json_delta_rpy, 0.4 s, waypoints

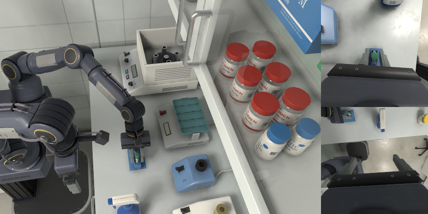R 338 -422 1267, 0 0 -100, 0 -100 0, 110. L 518 -271 951, 0 -41 -91, -100 6 -2, 28. Camera 464 -746 1929, 16 58 -80, 98 -19 6

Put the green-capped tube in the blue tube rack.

{"right": {"position": {"x": -0.1, "y": 0.1, "z": 0.0}, "rotation": {"roll": -0.1, "pitch": -0.1, "yaw": 0.0}}, "left": {"position": {"x": 0.6, "y": 1.7, "z": 54.7}, "grip": 0.62}}
